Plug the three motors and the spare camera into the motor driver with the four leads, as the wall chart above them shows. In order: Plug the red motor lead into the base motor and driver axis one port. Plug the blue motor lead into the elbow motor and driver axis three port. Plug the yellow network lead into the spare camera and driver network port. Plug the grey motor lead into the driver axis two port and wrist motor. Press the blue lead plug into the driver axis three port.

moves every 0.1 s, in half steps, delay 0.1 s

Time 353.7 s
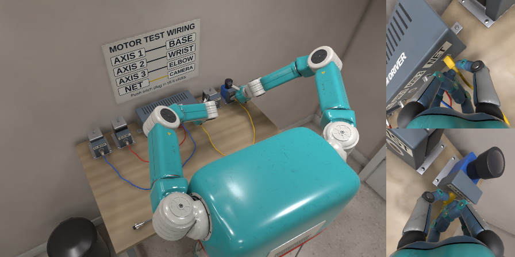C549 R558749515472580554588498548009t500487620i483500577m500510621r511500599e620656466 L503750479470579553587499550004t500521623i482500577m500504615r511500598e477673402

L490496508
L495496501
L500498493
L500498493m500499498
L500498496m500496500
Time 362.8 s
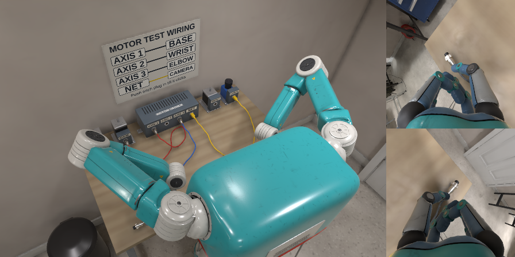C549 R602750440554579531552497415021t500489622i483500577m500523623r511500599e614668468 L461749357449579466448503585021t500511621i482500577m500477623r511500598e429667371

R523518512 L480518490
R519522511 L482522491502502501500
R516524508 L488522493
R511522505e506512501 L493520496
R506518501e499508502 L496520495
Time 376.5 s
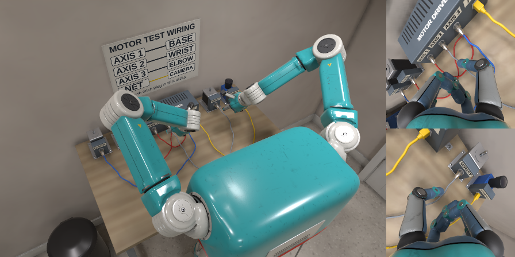C549 R545733483468582547582500557036t500474622i483500577m500523623r511500599e619643462 L486732448471581551587500549036t500525622i482500577m500476623r511500598e453644388

L516512547
L519516554
L520518556
L518518555
L512524554
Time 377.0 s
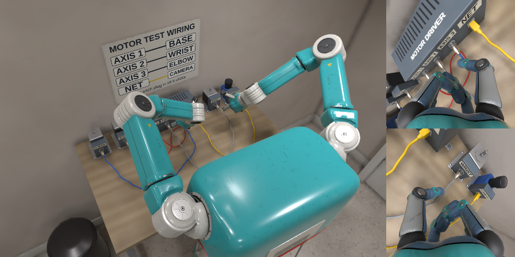C549 R546733483468582547582500557036t500474622i483500577m500523623r511500599e619643462 L490737462471581551587500549036t500525622i482500577m500476623r511500598e460651394

L503530549
L495538539
L489542526
L490538517
L494526510
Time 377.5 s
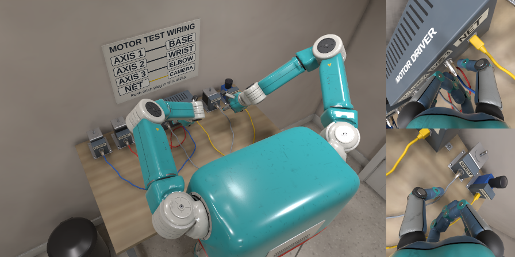C549 R545733483468582547582500557036t500474622i483500577m500523623r511500599e619643462 L490747473471581551587500549036t500526622i482500577m500476623r511500598e466662399

L498512503
L500502500
hold
hold
Lt500501500m500508500
Lt500491503m500510499
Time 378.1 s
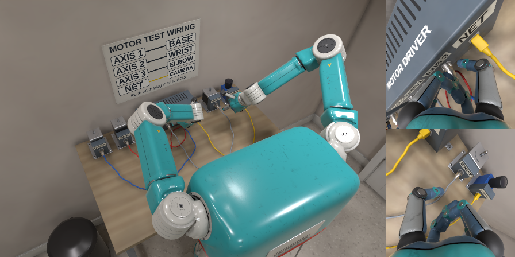C549 R545733483468582547582500557036t500474622i483500577m500523623r511500599e619643462 L489750474471581551587500549036t500526622i482500577m500476623r511500598e467666399

Lt500492503m500511497
Lt500490502m500512496
Lt500490499m500511496
Lm500510496
Lt500493498m500511495
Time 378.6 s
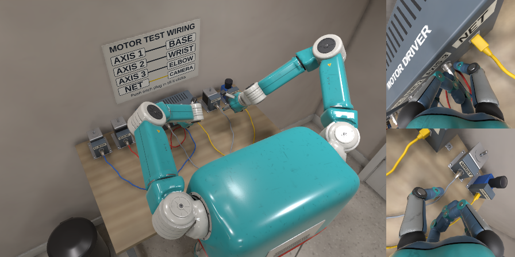C549 R545733483468582547582500557036t500474622i483500577m500523623r511500599e619643462 L489750474471581551587500549014t500516625i482500577m500489621r511500598e467666399

L501496498t500488493m500511494
Lt500487493
Lt500487493
hold
Lt500489495
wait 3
L501494498e505490499
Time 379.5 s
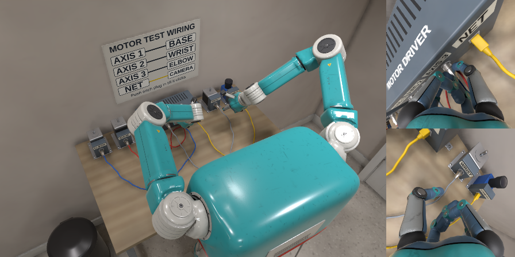C549 R545733483468582547582500557036t500474622i483500577m500523623r511500599e619643462 L489750474471581551587500549009t500513625i482500577m500491621r511500598e467666399

Le504492500
hold
hold
hold
L501492498497500498500
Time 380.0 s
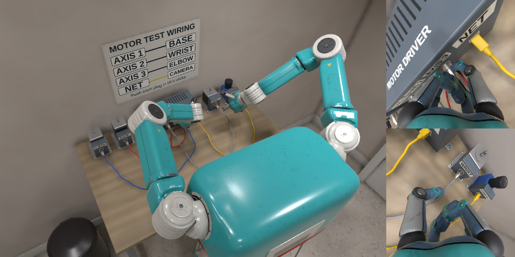C549 R545733483468582547582500557036t500474622i483500577m500523623r511500599e619643462 L489750474471581551587500549009t500513625i482500577m500491621r511500598e467665399

L500490500493500496500
L497492505495500497500
L492494509
L491494511
L491494511
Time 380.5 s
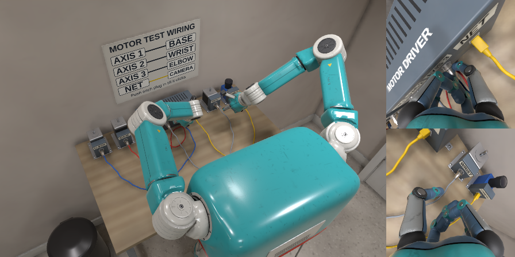C549 R546732482467582547582500557036t500474622i483500577m500523623r511500599e619643462 L489750475474584548587500549009t500513625i482500577m500491621r511500598e467665399

hold
L492494505
L497494498
L501494491
L501494491
hold
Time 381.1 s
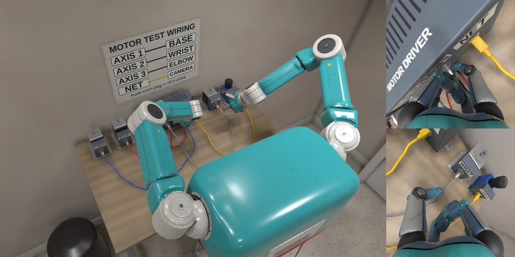C549 R545733483468582547582500557036t500474622i483500577m500523623r511500599e619643462 L489750474473583548587500549009t500513625i482500577m500490621r511500598e467665399

hold
Lt500509498m500493500
Lt500512500
Lt500512500
Lt500512499m500493500
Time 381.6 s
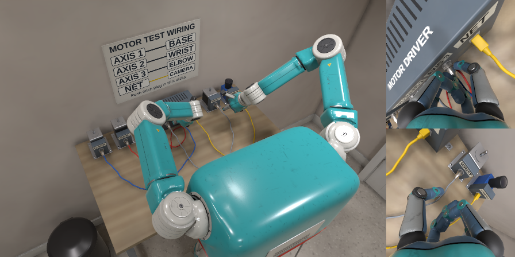C549 R545733483468582547582500557036t500474622i483500577m500523623r511500599e619643462 L489749474473583548587500549014t500517624i482500577m500489621r511500598e467665399

Lt500510499m500491502
Lt500503498
Lt500498498m500495502
hold
hold
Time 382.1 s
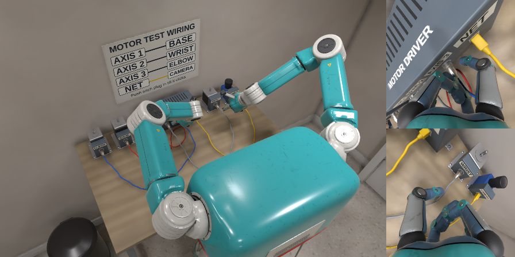C549 R545733483468582547582500557036t500474622i483500577m500523623r511500599e619643462 L489749474473583548587500549039t500530623i482500577m500477623r511500598e467665399

hold
Lt500501501
Lt500502501
L502494497
L507480488
L513462478
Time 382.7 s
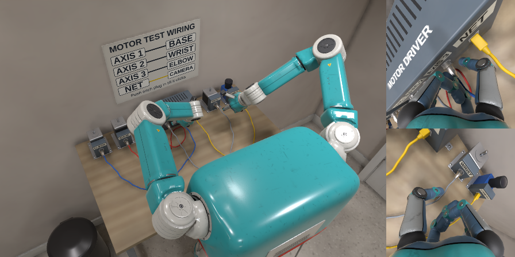C549 R545733483468582547582500557036t500474622i483500577m500523623r511500599e619643462 L489749474473583548587500549040t500529623i482500577m500476623r511500598e467665399

L522450464
L527446451
L531448444
L531454444
L527464451
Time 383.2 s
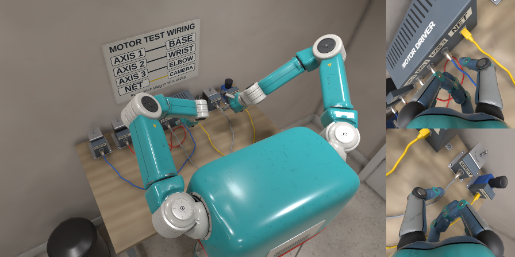C549 R545733483468582547582500557036t500474622i483500577m500523623r511500599e619643462 L495737463473583549587500549040t500530623i482500577m500476623r511500598e464653396

L523474462e504472493
L512484479e507482497
hold
hold
hold
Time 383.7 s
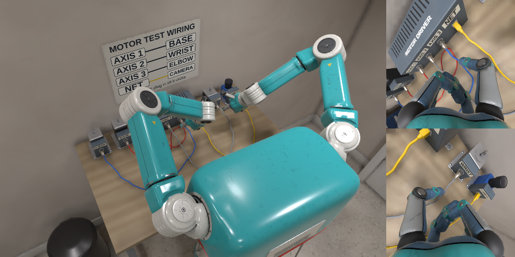C549 R546733483467582547582500557036t500474622i483500577m500523623r511500599e619643462 L500732455473583548587500549040t500530623i482500577m500476623r511500598e465646395

L501498498
hold
L501500498
hold
L501498498
hold
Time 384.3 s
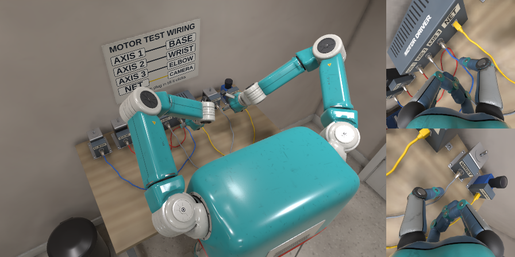C549 R545733483468582547582500557036t500474622i483500577m500523623r511500599e619643462 L500732455473583548587500549040t500530623i482500577m500476623r511500598e465647395

hold
hold
hold
hold
hold
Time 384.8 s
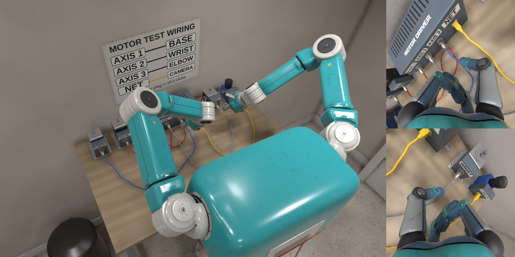C549 R545733483468582547582500557036t500474622i483500577m500523623r511500599e619643462 L500732455473583548587500549040t500530623i482500577m500476623r511500598e465647395

hold
hold
hold
hold
hold
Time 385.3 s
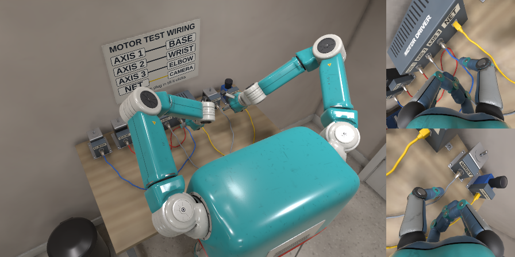C549 R545733483468582547582500557036t500474622i483500577m500523623r511500599e619643462 L500732455473583548587500549040t500530623i482500577m500476623r511500598e465647395

done
